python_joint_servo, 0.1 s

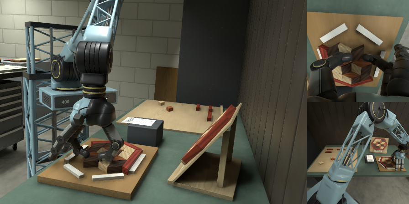R joints -8 44 -36 91 29 55 105, 760 -198 43, 0 0 -100, -79 -61 0, 26, tips 0 -27 158, 30 108 169, 0 23 160, -30 109 169. Torso joints 455. Base. Camera 1388 -508 361, -76 62 -21, 62 78 6
arm.servo_j([-0.139, 0.760, -0.620, 1.588, 0.510, 0.962, 1.837])
arm.gripper.move(0.026)
arm.move_thumb(0.000, -0.027, 0.158)
arm.move_index(0.030, 0.108, 0.169)
arm.move_middle(0.000, 0.023, 0.160)
arm.move_ring(-0.030, 0.109, 0.169)
torso.move(0.455)
base.move(0.000, 0.000, 0.000)

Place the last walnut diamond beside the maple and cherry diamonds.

arm.gripper.move(0.027)
arm.move_thumb(0.000, -0.028, 0.158)
arm.move_middle(0.000, 0.024, 0.160)
arm.move_ring(-0.030, 0.109, 0.168)
